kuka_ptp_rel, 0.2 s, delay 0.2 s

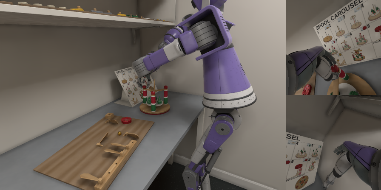R joints -52 141 43 119 46 -96 135, 490 -285 291, 27 -33 -91, 58 -70 42, 96, tips 15 -12 123, 21 106 124, 4 106 125, -13 107 122. L joints 75 11 -84 94 27 -96 98, 472 -47 157, 0 -3 -100, -95 -31 1, 30, tips 16 -24 124, 24 -69 126, 6 -69 126, -10 -40 66. Torso joints 521. Base. Camera -171 945 501, 52 -79 -33, -84 -54 -4

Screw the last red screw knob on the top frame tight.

L: PTP_REL {A1 0.26, A2 0.84, A3 -0.19, A4 0.73, A5 0.20, A6 1.72, A7 -2.03}
L: GRIP(19.0)
L: SET_thumb({thumb_x 0.9, thumb_y -9.1, thumb_z -2.0})
L: SET_index({index_x -1.0, index_y 3.3, index_z -1.0})
L: SET_middle({middle_x 0.0, middle_y 3.3, middle_z -2.0})
L: SET_ring({ring_x 0.0, ring_y 0.0, ring_z -1.1})
